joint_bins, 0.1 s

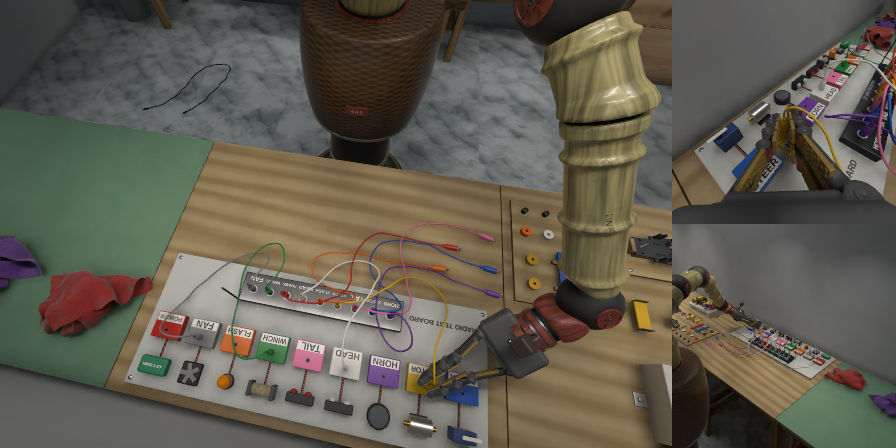R joints -34 74 9 54 -73 66 -48, 811 234 66, 55 -68 -48, -77 -64 2, 11. Torso joints 285. Base. Camera 817 69 680, -41 -9 -91, -18 98 -1

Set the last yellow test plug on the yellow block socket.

128 129 128 127 127 128 129 0 128 128 128 128
